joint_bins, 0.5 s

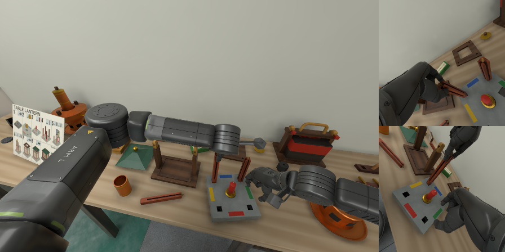R joints 77 61 -94 126 53 -50 39, 399 -165 142, 0 0 -100, 81 59 0, 27, tips 14 18 124, 15 77 125, 6 44 74, -10 40 66, -21 39 60. L joints 90 14 -95 102 50 -91 97, 481 -17 212, 4 2 -100, -99 -14 -4, 6, tips 16 -31 124, 16 -60 126, 7 -45 63, -10 -43 56, -22 -42 51. Torso joints 351. Base. Camera 82 15 656, 78 16 -61, 20 -98 0

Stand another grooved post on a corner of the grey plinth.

128 128 128 128 128 128 128 73 128 128 128 128 128 128 128 128 128 128 128 128 128 128 128 125 128 126 127 124 129 130 0 128 128 128 128 128 128 128 128 128 128 128 128 128 128 128 128 128 128 128
